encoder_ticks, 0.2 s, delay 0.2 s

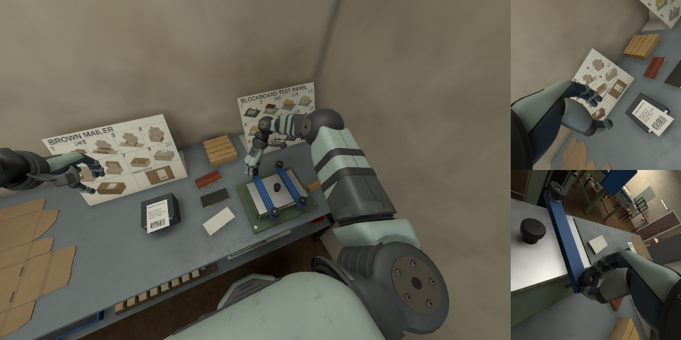R joints 103 17 9 56 -41 -67 -96, 532 -196 105, -1 0 -100, -48 87 0, 24, tips 13 21 104, 20 60 105, 5 57 105, -8 34 50. L joints 161 47 36 118 50 -10 -34, 484 243 349, 1 0 -100, -99 17 -1, 36, tips 12 -15 104, 20 -63 105, 6 -63 105, -8 -34 55. Torso joints 819. Base. Head -23 53. Camera 124 -28 694, 56 -24 -80, -39 -92 0
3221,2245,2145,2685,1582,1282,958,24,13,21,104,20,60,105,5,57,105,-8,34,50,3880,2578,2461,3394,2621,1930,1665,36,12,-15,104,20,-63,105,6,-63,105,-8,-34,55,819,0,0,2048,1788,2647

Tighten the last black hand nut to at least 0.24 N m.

3350,2285,2091,2949,1692,1617,1111,9,14,40,98,18,48,103,5,48,102,-8,35,47,3880,2578,2461,3392,2621,1929,1664,35,12,-15,104,20,-63,105,6,-64,105,-8,-34,55,818,0,0,2048,1789,2647
